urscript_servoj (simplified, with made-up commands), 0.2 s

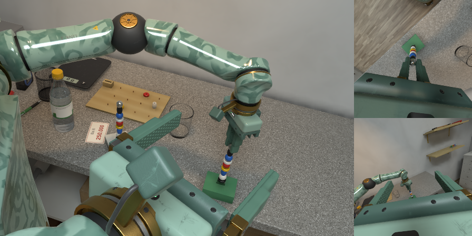R joints 66 66 -2 140 -118 78 15, 373 -216 1447, 80 60 -7, 60 -80 -3, 110. L joints 106 10 -115 50 -95 97 -168, 604 126 1086, -1 -1 -100, -12 99 0, 17. Torso joints 397. Base. Camera 247 -444 1699, 25 72 -64, 96 -24 11
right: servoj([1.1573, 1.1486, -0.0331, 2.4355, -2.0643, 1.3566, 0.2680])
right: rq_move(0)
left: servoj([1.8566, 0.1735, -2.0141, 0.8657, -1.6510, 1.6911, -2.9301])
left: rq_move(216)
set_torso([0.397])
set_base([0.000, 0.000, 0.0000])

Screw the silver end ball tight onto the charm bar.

left: servoj([1.8558, 0.1800, -2.0090, 0.8746, -1.6509, 1.6811, -2.9230])
left: rq_move(181)
set_base([0.000, 0.000, 0.0001])
